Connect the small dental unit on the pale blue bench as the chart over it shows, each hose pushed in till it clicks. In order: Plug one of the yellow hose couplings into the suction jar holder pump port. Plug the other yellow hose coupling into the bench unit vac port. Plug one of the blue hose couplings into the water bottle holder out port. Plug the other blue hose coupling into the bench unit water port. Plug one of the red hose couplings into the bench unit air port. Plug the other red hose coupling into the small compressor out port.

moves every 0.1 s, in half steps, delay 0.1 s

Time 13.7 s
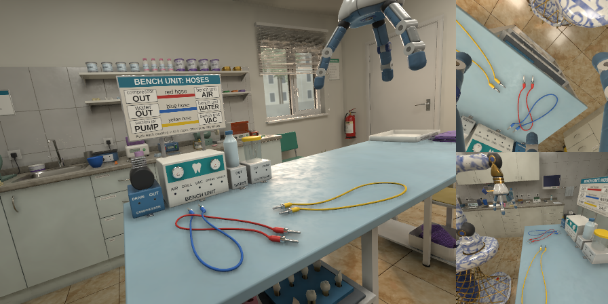C509 R563488347500600500420500440142t500418647i571541647m429541647e604436277

hold
E510492
E532475
E556457
E566449
E555457
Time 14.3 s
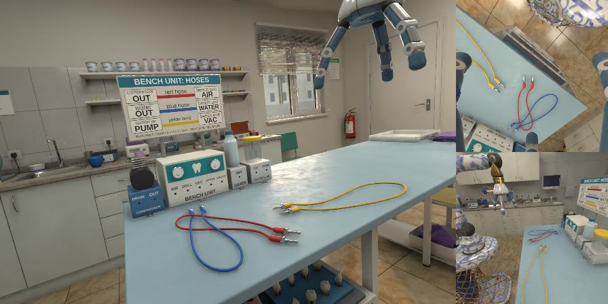C509 R563488347500600500420500440142t500418647i571541647m429541647e604436277

hold
hold
hold
hold
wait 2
R500502500
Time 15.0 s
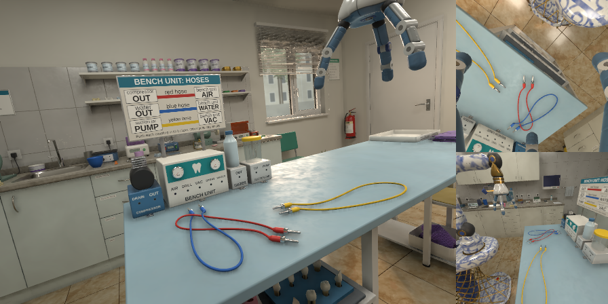C509 R563488347500600500420500440142t500418647i571541647m429541647e604436277

R500512500t500506500i495497500m505497500
R500520500t500512500i490494500m510494500
R500514500t500511500i490494500m510494500
Rt500509499i491495499m509495499
Rt500506500i491495500m509495500
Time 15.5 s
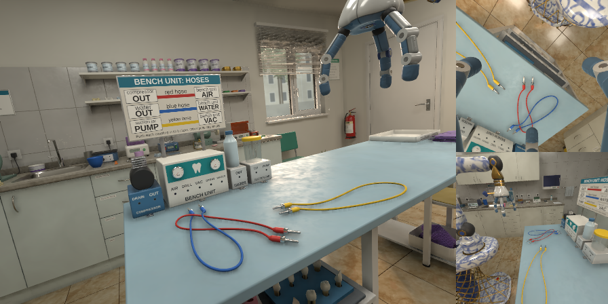C509 R563491347500600500420500440123t500430647i560535647m440535647e605436277

Rt500505500i490495500m510495500
Rt500506500i490494500m510494500
Rt500507500i490494500m510494500
Rt500508500i490494500m510494500 B504502498
Rt500508500i490494500m510494500 B511506494
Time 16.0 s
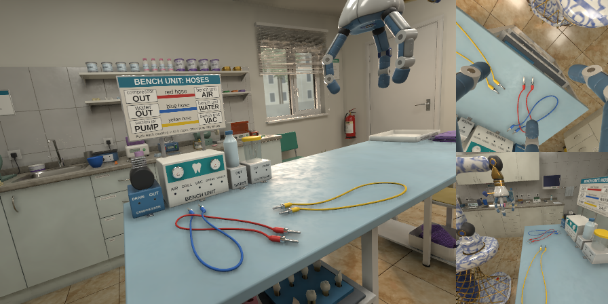C509 R563491347500600500420500440094t500440647i546526647m454527647e605436276

Rt500508500i490494500m510494500 B520511490
Rt500508500i490494500m510494500 B528515486
Rt500508500i489494500m511494500 B535518482
Rt500511500i489494500m511494500 B540521479
Rt500512500i489494500m511494500 B543523478
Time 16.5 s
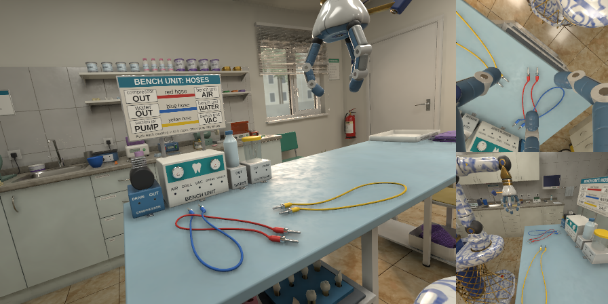C509 R553491356500600500417500444063t500453647i531518647m469518647e593436283

Rt500512500i489494500m511494500 B545523477
Rt500512500i495497500m505497500 B544523477
Rt500513500i495497500m505497500 B542522479
Rt500513500 B537519482
Rt500507498i489493496m511493496 B530516485
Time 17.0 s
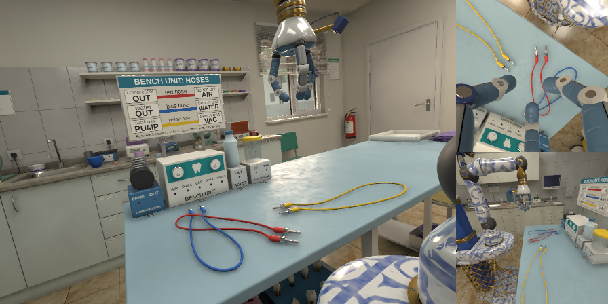C509 R539491371500600500413500450035t500471647i520512647m480512647e571436296

Rt500501500i498499500m502499500 B522512489
Rt500503499i497498499m503498499 B513507493
Rt500515495i486492492m514492492
Rt500502501i503502501m497502501
Rt500498502
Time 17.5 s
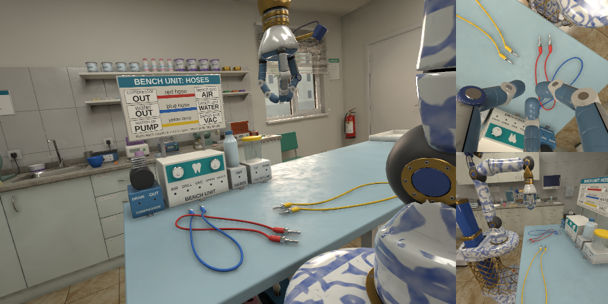C509 R532491379500600500412500453006t500486644i508505643m492505643e562436302

hold
hold
hold
hold
R500506504499498497500
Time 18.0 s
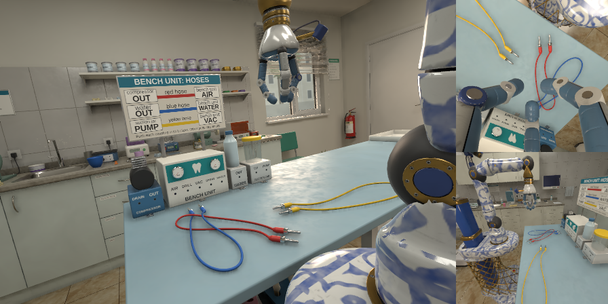C509 R532491378500600500412500453024t500480647i517510647m483510647e562436302

R501520512497492492500
R499538520495486484500
R502554528491480478500
R505570534488474474500
R510586539484466474500e467508573
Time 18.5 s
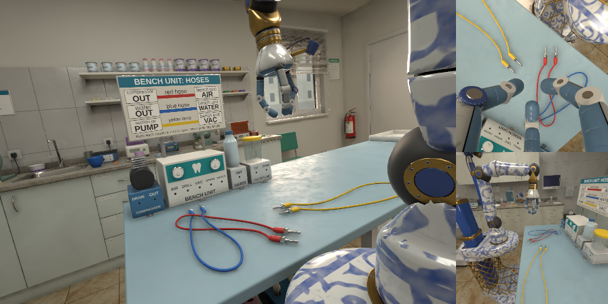C509 R533501383513599496419508443024t500480647i517510647m483510647e558436309

R513600540478460478500e478514588
R520612541473454482500e495522603
R516618539471448490500e511530606
R513616531471444499500e532538606
R510612525472444511500e552546600
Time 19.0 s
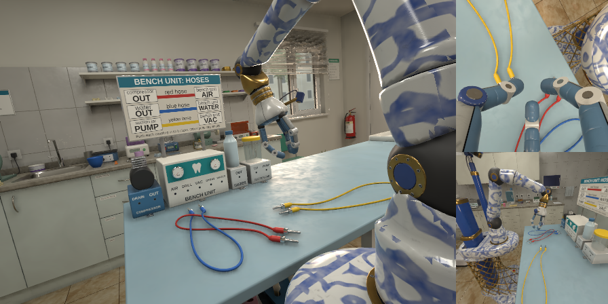C509 R537526392532593484446504416024t500480647i517510647m483510647e554441334

R504602522476444521500e573552591
R495586522482446531500e589556576
R486564522492450538500e598556559
R483542525499456542500e605558540
R484522528506462541500e605558524
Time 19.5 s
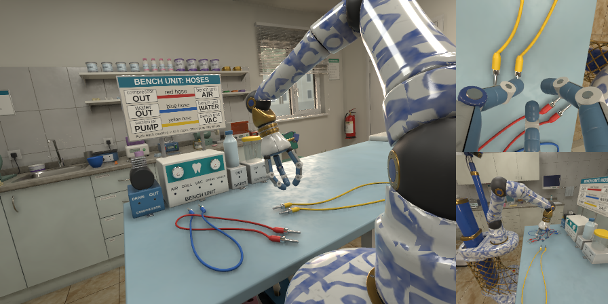C509 R536552399519596481500481402024t500480647i517510647m483510647e574455357

R487504529511468539500e596554510
R490492529513476536500e583546499
R495484527514482530500e568540494
R497484523513488522500e551530492
R500488513509494513500e532518494
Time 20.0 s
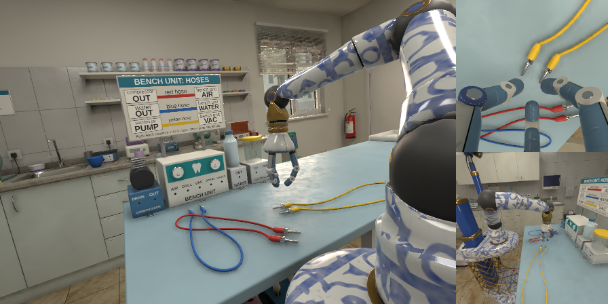C509 R533551407491599493528496404024t500480647i517510647m483510647e597469360

R499494506e514508498
hold
hold
hold
R504520500
R509542500500498500500
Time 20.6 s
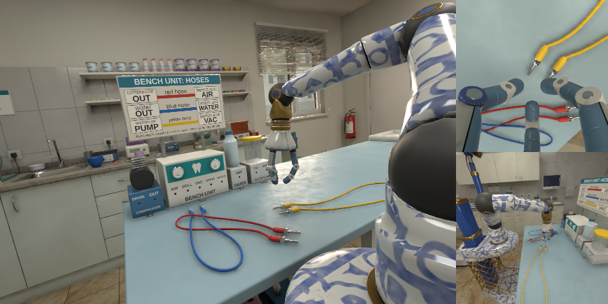C509 R532550408487599496530500405024t500480647i517510647m483510647e601471359

R512558499
R514564498
R514560498
R512552499500498500500
R508542502
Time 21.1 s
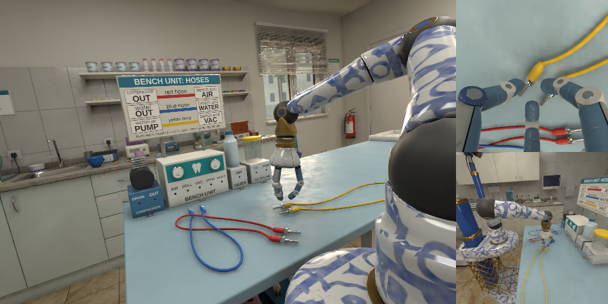C509 R535563408487599495531500405024t500480647i517510647m483510647e603477362

R505532503t500504500i497498500m503498500
R506518501t500506500i495497500m505497500
R506508501t500506500
R506508501t500500499i502500501m505497500
R506508501t500499499m506496499
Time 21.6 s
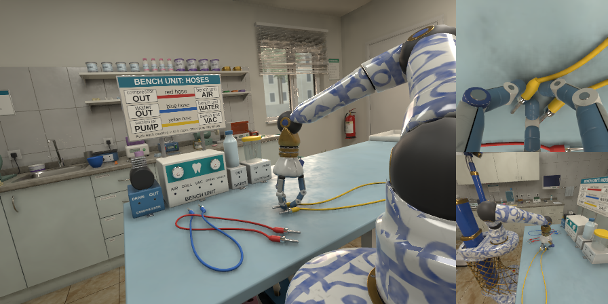C509 R537571409487599496532500405017t500483648i513509646m486509647e604479363

R505510503m506496499
R504510502i502499501m502498499
Rt500515493i485489490m519488487
R504510502t500529483i469480474m534479469
Rt500538472i461475458m539475454
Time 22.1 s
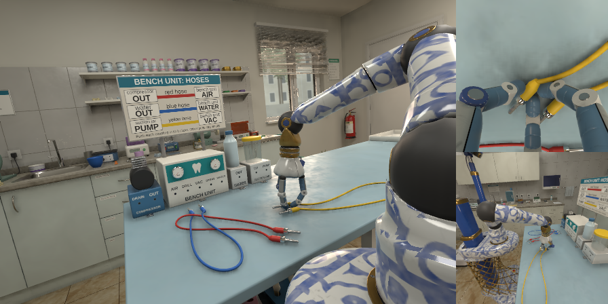C509 R538571409487599496532500405012t500483646i511509645m492507646e605480363

R503508499t500537471i466477462m534475459
R503496499t500536473m535476457
R503480499e504496493
R501460498t500535474e504488488
R499448497e501480485
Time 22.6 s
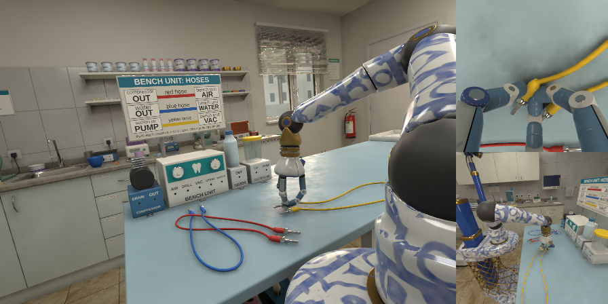C509 R538570409487599496532500405005t500485645i505507642m496507644e605479363

R498454499
R500468500
R500484500
R500494500
hold
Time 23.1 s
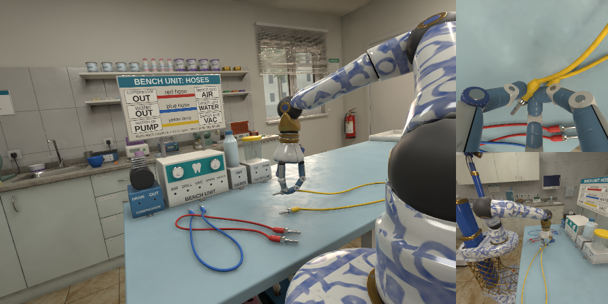C509 R538560409487599496531500405005t500485645i505507642m496507644e605475360

R500500500
R499498502500502500500
R501480512500508500500
R505460525500518500500
R509456545502532501500
